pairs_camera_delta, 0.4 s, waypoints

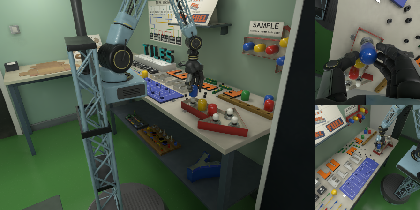R 226 -113 1382, 7 90 44, 60 -39 70, 50, tips 0 -35 176, 30 32 178, 0 38 179, -30 31 178. Camera 630, -4 -91 -42

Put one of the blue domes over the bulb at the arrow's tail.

position x=-1 y=+21 z=+9 grip=-15 thumb thumb_x=+0 thumb_y=+4 thumb_z=-1 index index_x=+0 index_y=-1 index_z=+0 middle middle_x=+0 middle_y=-8 middle_z=-1 ring ring_x=+0 ring_y=+0 ring_z=+0
